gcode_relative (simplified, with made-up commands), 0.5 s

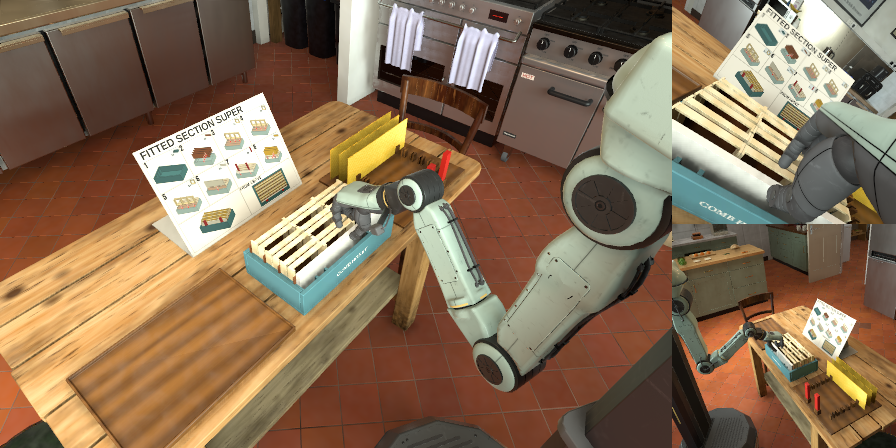R 522 163 143, 17 8 -98, 87 45 18, 13, tips 19 35 148, 20 80 150, 8 53 80, -13 50 72. Base. Camera -170 447 871, 68 -25 -69, -32 -95 2

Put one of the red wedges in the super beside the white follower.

G91 G1 X42.5 Y-78.1 Z28.3 A-1.3 B2.3 C0.3 S14.0
M100 (index) 0.1 -2.0 0.0
M100 (middle) 0.1 -0.3 5.2
M100 (ring) 0.1 0.3 3.9
